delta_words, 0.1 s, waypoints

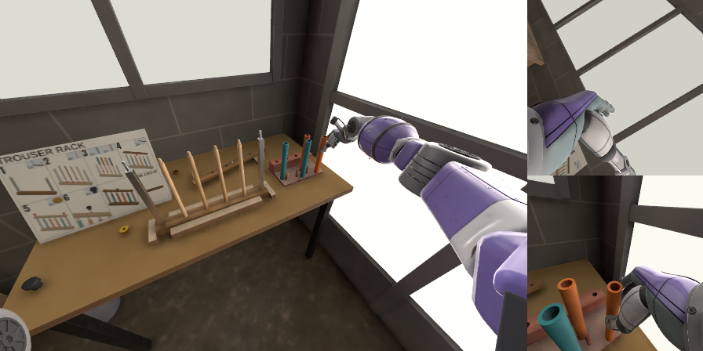R 264 412 675, -43 88 19, 40 0 92, 25, tips 15 27 124, 24 68 125, 6 68 125, -10 40 65. L -406 -31 242, 24 -9 97, 97 0 -24, 96, tips 15 12 123, 21 -106 124, 4 -106 125, -13 -107 122. Base. Head -27 40. Camera 558, 0 65 76, 100 0 0

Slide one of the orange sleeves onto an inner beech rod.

R right 0 close 5t500502501i500496500m500497500r500500501 L right 1 up 1 near 1 tipaway 0 B500500500 E504498
